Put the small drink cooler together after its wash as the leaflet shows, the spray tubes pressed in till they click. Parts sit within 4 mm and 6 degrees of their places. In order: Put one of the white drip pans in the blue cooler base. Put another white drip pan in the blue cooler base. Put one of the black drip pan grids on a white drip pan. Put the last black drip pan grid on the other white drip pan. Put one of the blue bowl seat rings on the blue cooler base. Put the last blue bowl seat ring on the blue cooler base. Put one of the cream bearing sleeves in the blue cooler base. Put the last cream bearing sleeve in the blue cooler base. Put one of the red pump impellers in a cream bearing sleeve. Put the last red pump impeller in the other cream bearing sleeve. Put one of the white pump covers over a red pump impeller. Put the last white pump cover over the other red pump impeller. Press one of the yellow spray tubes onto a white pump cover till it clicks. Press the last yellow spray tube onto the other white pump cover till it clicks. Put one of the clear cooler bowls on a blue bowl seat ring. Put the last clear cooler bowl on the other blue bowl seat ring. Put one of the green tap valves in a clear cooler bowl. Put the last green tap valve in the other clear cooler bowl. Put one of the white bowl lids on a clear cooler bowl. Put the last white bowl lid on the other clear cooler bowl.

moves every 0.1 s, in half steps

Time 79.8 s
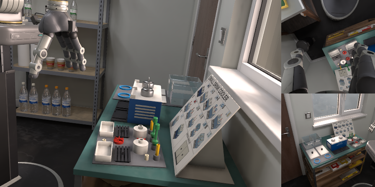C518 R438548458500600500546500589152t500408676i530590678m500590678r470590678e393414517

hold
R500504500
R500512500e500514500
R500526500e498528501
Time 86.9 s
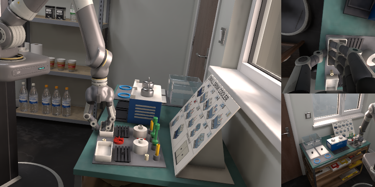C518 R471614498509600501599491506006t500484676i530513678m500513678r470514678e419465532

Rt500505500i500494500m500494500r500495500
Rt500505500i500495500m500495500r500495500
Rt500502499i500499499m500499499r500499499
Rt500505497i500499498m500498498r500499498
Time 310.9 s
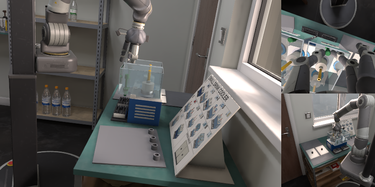C518 R494563577489599499479499598013t500480676i530596676m500516678r470595676e415446581

R500510500
R500510498
R500508498
hold
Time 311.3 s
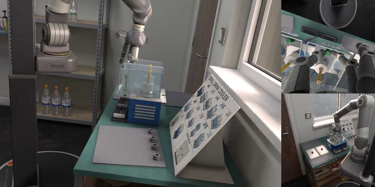C518 R494565577489599499479499598013t500480676i530596676m500516678r470595676e416446580

R500502500t500504499i500499500m500494498
Rt500501499m500498499
Rt500499500i500501500m500501500
Rt500498500i500501500m500502500
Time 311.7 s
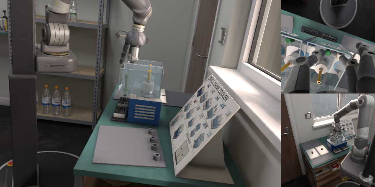C518 R494566577489599499479499598016t500479676i530596676m500518678r470595676e416446579

Rt500497500m500503500
hold
Rt500498500
Rt500498500m500502500
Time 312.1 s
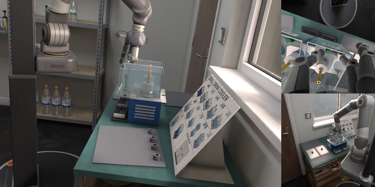C518 R494566577489599499479499598018t500477676i530596676m500519678r470595676e416446580

Rt500498500
Rm500503500
Rt500498500
Rt500497500
Rm500504501
Rt500497501m500505501
hold
R500496500t500497501
R500478500m500506501
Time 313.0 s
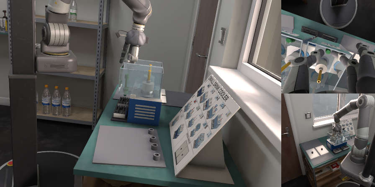C518 R494565577489599499479499598021t500475676i530596676m500520678r470595676e416446580

R500458502t500493501i500505497m500511501r500505497
R500446502500502500500t500492500i500516491m500510500r500516492
R501444502500504500500t500494500i500517490m500506500r500517491
R508452510500514500500i500516489r500519488
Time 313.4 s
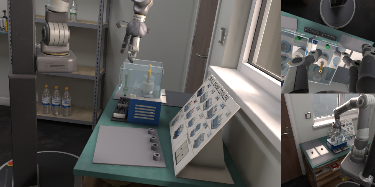C518 R494553577490599499482499598039t500468676i530611668m500531678r470610668e411444586

R514460520502526500500i500513490r500515489
R523476532502538499500i500511491r500511491
R529490542500550498500
R529496550500558498500
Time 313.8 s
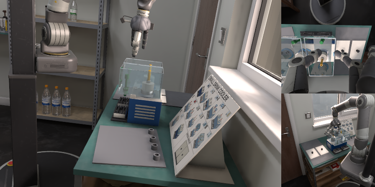C518 R499548585491600503515499599040t500467676i530623658m500531678r470623658e412444586

R528498552501558496500r500502498
R528500552501558496500i500501499
R528504552501560496500
R529520550499558496500e518504492
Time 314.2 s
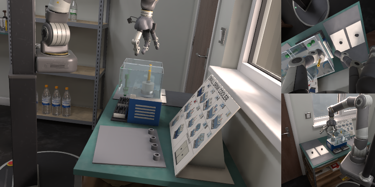C518 R506549597496600505557498582040t500467676i530624657m500531678r470625657e416445586

R525540547499554496500
R526570544499552496500
R529596542499550496500
R529608540499548496500
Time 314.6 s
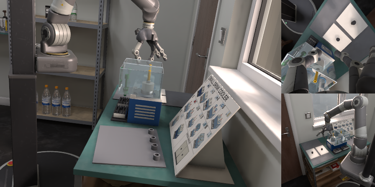C518 R512566607500600505585498553040t500467676i530624657m500531678r470625657e426448583

R530608538499548496500
R533608535499548496500
R536608531497548497500
R538606528497546497500
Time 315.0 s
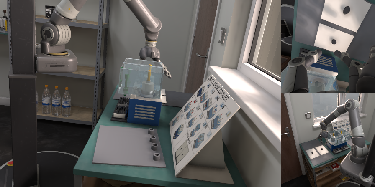C518 R520590615502600502598498518040t500467676i530624657m500531678r470625657e445457584

R539600526497542495500e577552521
R531578518499534496500
R520552509499524498500
R512526503499512498500
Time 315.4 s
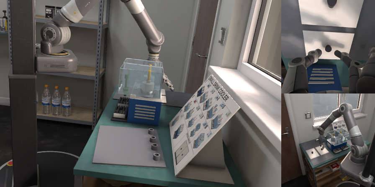C518 R526605618503600500600497495040t500467676i530624657m500531678r470625657e459467588

R506510501
R502502500
R500500498
hold
hold
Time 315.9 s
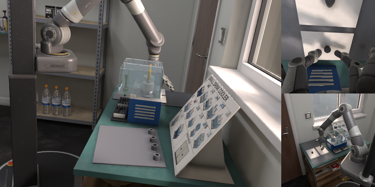C518 R526606618504600500600496495040t500467676i530624657m500531678r470625657e459468589

R498500500
hold
hold
hold
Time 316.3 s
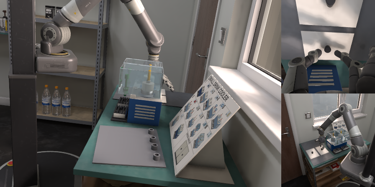C518 R526606618504600500600496495040t500467676i530624657m500531678r470625657e459468589

R500514502
R498528501
R500532500
R500528500
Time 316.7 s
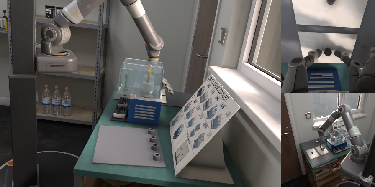C518 R526612618504600500600496495040t500467676i530624657m500531678r470625657e462470589

R500516500
R500506500
hold
Rt500504500m500495500
Rt500505500m500494500
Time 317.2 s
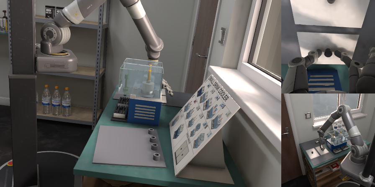C518 R526613618504600500600496495038t500468676i530624657m500530678r470625657e463471589

R500502500m500494500
Rt500505500m500494500
Rt500505500m500494500
Rt500505500m500498500
